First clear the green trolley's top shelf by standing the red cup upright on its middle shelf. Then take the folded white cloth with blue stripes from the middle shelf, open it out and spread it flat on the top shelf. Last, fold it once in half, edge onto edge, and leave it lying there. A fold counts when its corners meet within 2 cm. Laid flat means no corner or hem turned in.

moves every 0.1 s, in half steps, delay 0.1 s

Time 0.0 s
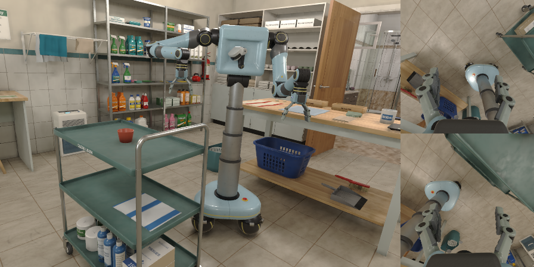C516 R473548633499600500400499501104e423484695 L626565574500600500400500500104e627534650

hold
R500504500e500504500 L500504500
R500516500e500516500 L500516500e500518500
R500532500e498530499 L500532500e500534500
R500546500e503550502 L499546502e499544502
R500554500e509570508 L499554502e500546504
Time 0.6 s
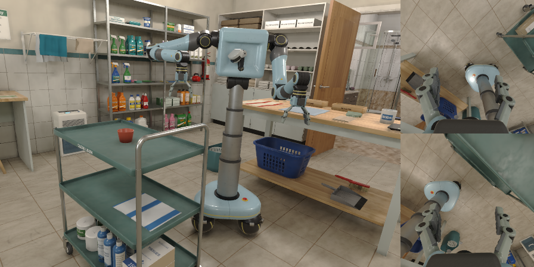C516 R473553633499600500400499501104e423488695 L626571574500600500400500500104e627538650

R502546501e505556503 L500548500e501542503
R502540501e498538499 L502540501e500540500
R500538500e496528495 L502536501e501540498
R500538500e494524494 L500538500e500542500
R500534500e492514490 L500536500e499542497
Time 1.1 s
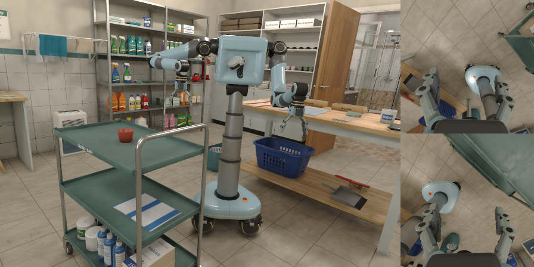C516 R473566633499600500400499501104e424502695 L626583574500600500400500500104e627549651

R502526501e485482479 L500526500e500540496
R502512501e487474483 L500512500
hold
L500498500
hold
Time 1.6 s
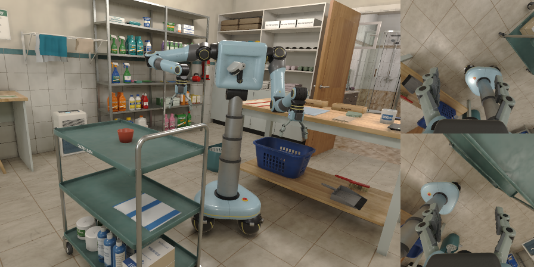C516 R474570633499600500400499501104e422500692 L626588574500600499400500500104e627557650

hold
R488506478496504500500
R472512454491510499500
R457518436488516500500
R448520424485518502500
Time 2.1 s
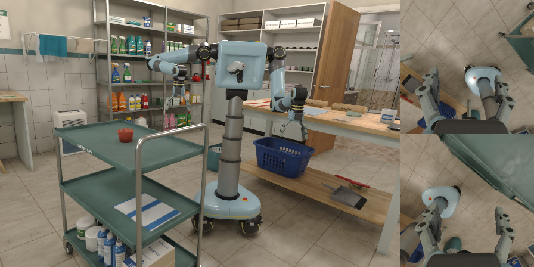C516 R469572627500600496400500506104e423504693 L626588574499600500400499500104e627557650

R444520423483520504500
R438518429482522506500
R434516436481524507500
R431516444480526509500
R428514446479528511500
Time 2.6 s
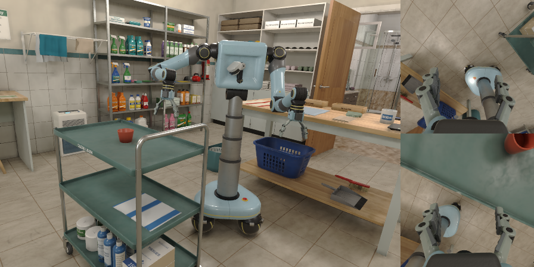C516 R453577608494598482403499526104e428520693 L626588574500600500400500500104e627557650

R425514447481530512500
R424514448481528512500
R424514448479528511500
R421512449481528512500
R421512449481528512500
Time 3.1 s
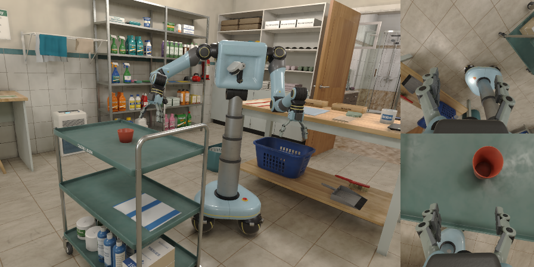C516 R430581592477592468415497553104e434529689 L626588574500600500400500500104e627557650

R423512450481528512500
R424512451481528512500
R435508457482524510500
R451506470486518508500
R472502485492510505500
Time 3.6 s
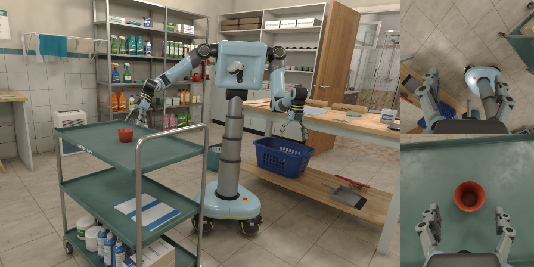C516 R412585581462584462430500571104e440537682 L626588574500600500400500500104e627557650

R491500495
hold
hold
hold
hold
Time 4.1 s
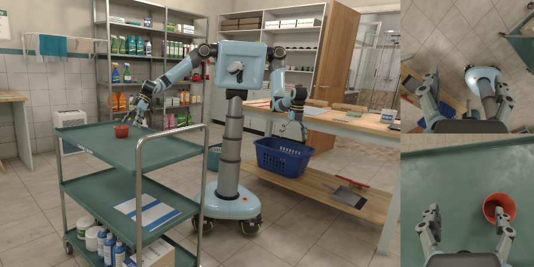C516 R411585580461584462431500572104e441538681 L626588574500600500400500500104e627557650

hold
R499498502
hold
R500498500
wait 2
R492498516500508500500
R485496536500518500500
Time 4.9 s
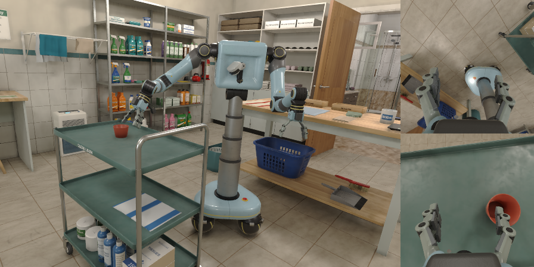C516 R411585580460584462431500573104e440537682 L626588574500600500400500500104e627557650

R478496555500526500500
R475496564500532500500
R474496566502534501500
R474500561502530501500
R472516537500520500500
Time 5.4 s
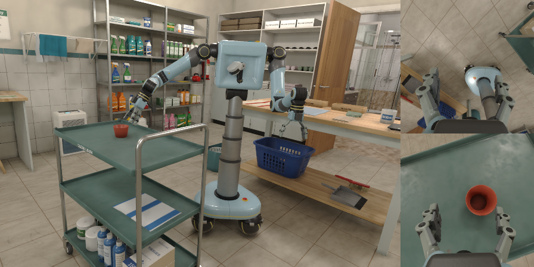C516 R404584595451583474453500588104e433527691 L626588574499600500400499500104e627557650

R469534512501510498500
R470546496501504498500
R470548488
R471546487
R473542486
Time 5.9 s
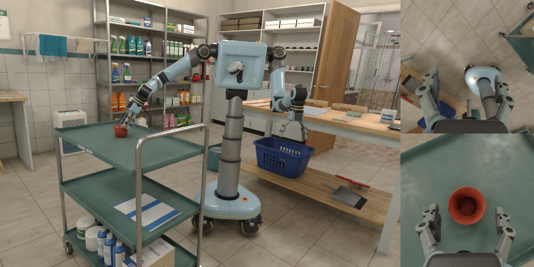C516 R397593597450584478460500591104e436533688 L626588574500600500400500500104e627557650

R479536489
R484528492
R493516496
hold
hold
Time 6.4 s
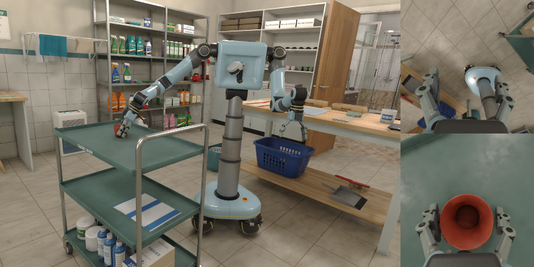C516 R391602595450584478459500591104e442539683 L626588574500600500400500500104e627557650

hold
R500498500500500500472
hold
hold
hold
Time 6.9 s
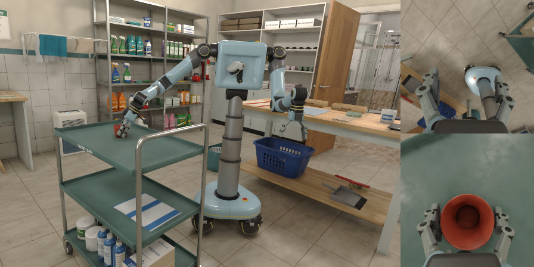C516 R392602595450584478459500591091e442539683 L626588574500600500400500500104e627557650

R500500500
hold
hold
hold
hold
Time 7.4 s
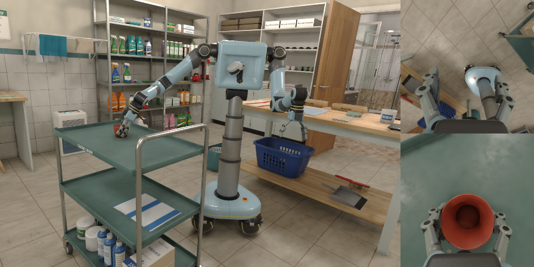C516 R391602595450584478459500591079e442539683 L626588574500600500400500500104e627557650

hold
R512478503
R527456505
R547440508
R566440510
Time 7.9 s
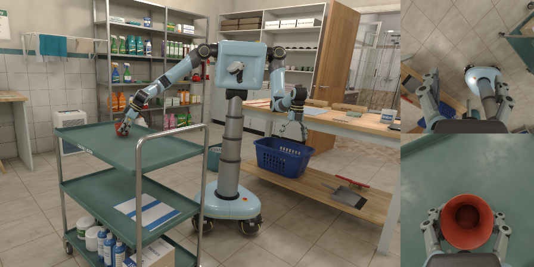C516 R396596596450583477459500591078e438535687 L626588574500600500400500500104e627557650

R581456513500498500500
R592474514
R597484515501498498500
R597486515501498498500
R598486516500496500500
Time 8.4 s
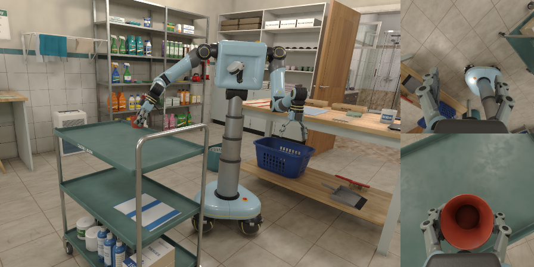C516 R419587599450583476458501591078e440538692 L626588574500600500400500500104e627557650

R598486516
R599486514502498501500
R598484513503498499500
R598484513500498500500
R598486516500498500500
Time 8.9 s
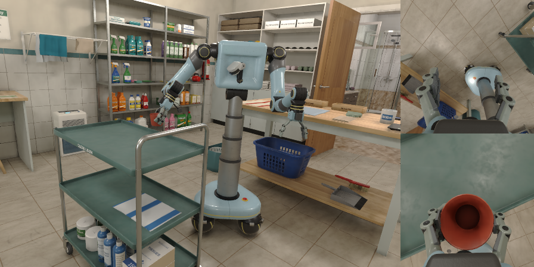C516 R445583603451583475455500589078e459555693 L626588574500600500400500500104e627557650

R598490520500498500500
R593494524500498500500
R579498525
R560498521
R532500513
